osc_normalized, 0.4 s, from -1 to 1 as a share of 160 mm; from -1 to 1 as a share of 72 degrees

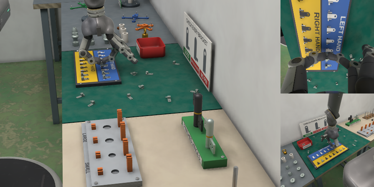R 490 -8 821, 5 0 -100, 100 8 5, 1, tips 0 -14 158, 30 111 167, 0 10 160, -30 115 165. Camera 521 -1571 1446, 6 90 -43, 100 -8 -2

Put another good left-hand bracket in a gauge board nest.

[0.004, 0.009, -0.099, 0.000, 0.000, -0.009, 1.00, 0.000, 0.000, 0.000, 0.000, 0.000, 0.000, 0.000, 0.000, 0.000, 0.000, 0.000, 0.000]
